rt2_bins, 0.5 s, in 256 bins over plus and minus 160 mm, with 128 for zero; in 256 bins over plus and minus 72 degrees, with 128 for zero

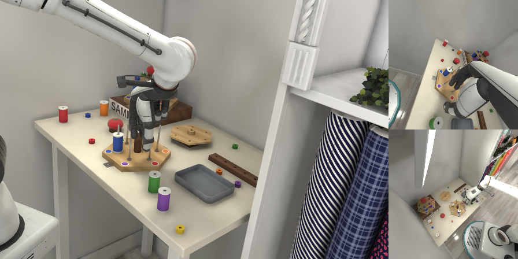R 422 -189 129, 2 0 -100, 71 70 1, 52, tips 22 30 177, 34 103 178, 9 103 178, -14 57 94, -30 56 85. Camera -412 -619 587, 86 30 -41, 37 -92 12

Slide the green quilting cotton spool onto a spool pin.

0 103 87 106 128 128 128 158 128 128 128 128 128 128 128 128 128 128 128 128 128 128 128
